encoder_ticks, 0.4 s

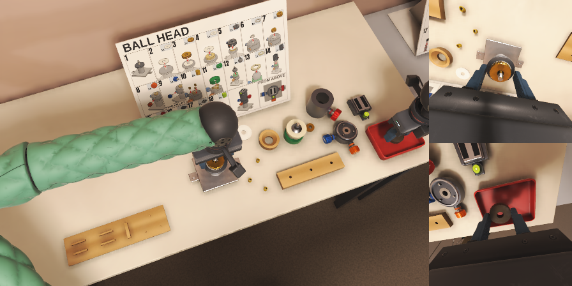R joints 89 86 -82 128 94 -95 37, 544 -471 56, 0 1 -100, 10 -100 -1, 44. L joints 106 34 -97 123 102 -85 92, 588 18 89, 0 0 -100, -8 100 0, 58. Torso joints 466. Camera 295 99 950, 36 -10 -93, -26 -97 0
3066,3026,1110,3509,3119,968,2469,44,3255,2437,944,3447,3207,1085,3095,58,466

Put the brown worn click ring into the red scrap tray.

3066,3026,1111,3509,3120,967,2469,32,3272,2438,948,3445,3227,1081,3091,58,465
